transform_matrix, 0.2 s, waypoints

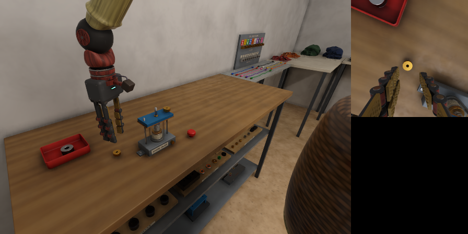R 547 452 97, 0 -1 -100, 64 -76 1, 38. Camera 52 501 409, 77 -42 -49, -47 -88 1
matrix: 0.765 0.644 0.000 0.547 0.644 -0.765 -0.008 0.452 -0.005 0.007 -1.000 0.097; gripper: 0.038

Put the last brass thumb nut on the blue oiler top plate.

matrix: 0.599 0.801 0.004 0.547 0.801 -0.599 -0.003 0.458 0.000 0.005 -1.000 0.060
